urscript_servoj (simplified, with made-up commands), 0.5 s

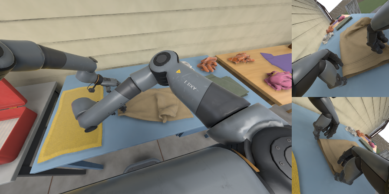R joints 93 10 -99 95 77 -104 165, 461 78 867, 3 -7 -100, 50 -86 8, 30, tips 17 25 123, 26 70 124, 6 72 124, -15 74 121. L joints 108 34 -137 71 -159 -39 -97, 612 72 871, 1 -9 -100, -19 98 -9, 36, tips 16 -20 124, 26 -73 125, 6 -73 124, -15 -73 121. Torso joints 640. Base. Head -14 52. Camera 123 -18 1388, 60 -15 -78, -25 -97 0
right: servoj([1.6220, 0.1682, -1.7247, 1.6622, 1.3448, -1.8150, 2.8719])
right: rq_move(175)
right: set_thumb([0.017, 0.025, 0.123])
right: set_index([0.026, 0.070, 0.124])
right: set_middle([0.006, 0.072, 0.124])
right: set_ring([-0.015, 0.074, 0.121])
left: servoj([1.8906, 0.5994, -2.3979, 1.2363, -2.7664, -0.6769, -1.6886])
left: rq_move(159)
left: set_thumb([0.016, -0.020, 0.124])
left: set_index([0.026, -0.073, 0.125])
left: set_middle([0.006, -0.073, 0.124])
left: set_ring([-0.015, -0.073, 0.121])
set_torso([0.640])
set_base([0.000, 0.000, 0.0000])
set_head([-0.2498, 0.9011])

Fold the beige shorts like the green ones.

right: servoj([1.5907, 0.1476, -1.7579, 1.6283, 1.3141, -1.7874, 2.8700])
right: rq_move(158)
right: set_thumb([0.017, 0.020, 0.123])
right: set_index([0.026, 0.073, 0.124])
right: set_middle([0.006, 0.073, 0.124])
left: servoj([1.8331, 0.5846, -2.3840, 1.2012, -2.7701, -0.6669, -1.7152])
left: rq_move(158)
set_base([0.000, 0.000, 0.0006])
